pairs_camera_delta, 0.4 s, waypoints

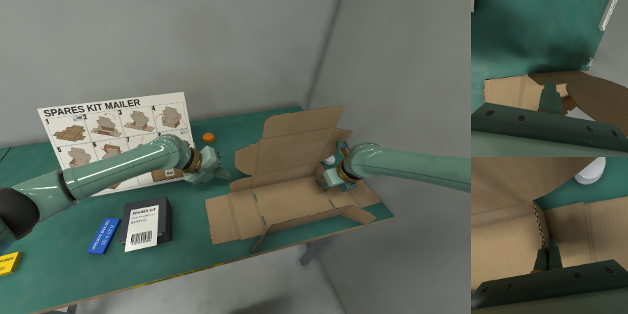R 312 100 666, -8 46 89, 96 -20 18, 2. L -30 57 610, 67 34 67, 70 -60 -39, 0. Base. Head 0 47. Camera 1381, 0 -68 -73

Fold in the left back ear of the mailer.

R: position x=+0 y=+8 z=+7 rotation rx=-0.5 ry=+0.0 rz=+0.1 grip=-2 | L: position x=+18 y=+28 z=+31 rotation rx=+6.2 ry=-2.6 rz=-0.9 | base forward=+0 left=+0 turn_left=+0.0 | head pan=+0.0 tilt=+0.1
